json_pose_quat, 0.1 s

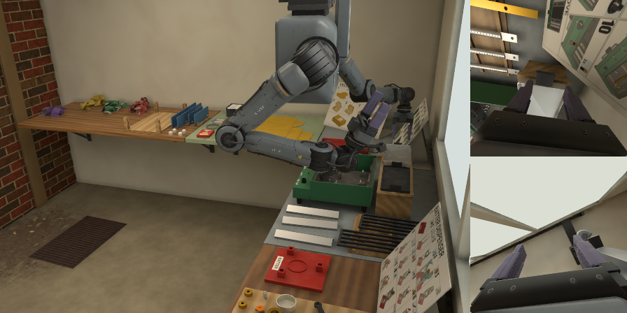R 233 -201 583, 45 2 89, -19 98 7, 94. L 368 658 175, -2 -26 -97, 100 -8 0, 60. Base. Camera 192 -1496 932, -28 88 -38, 96 28 -5
{"right": {"position": [0.233, -0.201, 0.583], "rotation": [0.968, 0.015, 0.229, 0.100], "gripper": 0.094}, "left": {"position": [0.368, 0.658, 0.175], "rotation": [0.088, 0.729, 0.672, -0.098], "gripper": 0.060}, "base": [0.000, 0.000, 0.000]}

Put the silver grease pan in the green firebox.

{"left": {"position": [0.359, 0.660, 0.168], "rotation": [0.089, 0.723, 0.678, -0.097]}}
